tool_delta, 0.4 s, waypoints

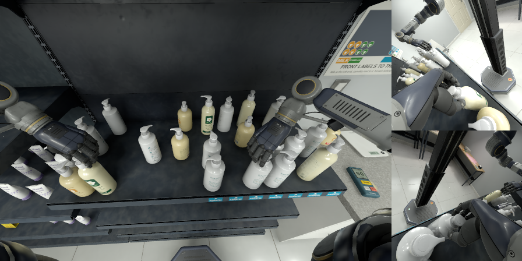R 233 426 278, 0 100 -2, -79 -1 -61, 32, tips 18 23 124, 28 73 126, 5 67 124, -13 65 121, -28 69 109. L -356 399 245, 1 100 -2, -97 2 23, 33, tips 17 -23 124, 21 -74 126, 4 -70 125, -13 -67 121, -28 -68 110. Base. Camera 595, 0 72 69, 100 0 0

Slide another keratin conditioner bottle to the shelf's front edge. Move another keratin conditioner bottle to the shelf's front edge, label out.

R500500490500499500516t497492501i493505499m499510501r500514500l500512500 L500500490500499500515t497509500i500495500m500492501r500488500l500487500 B500500500
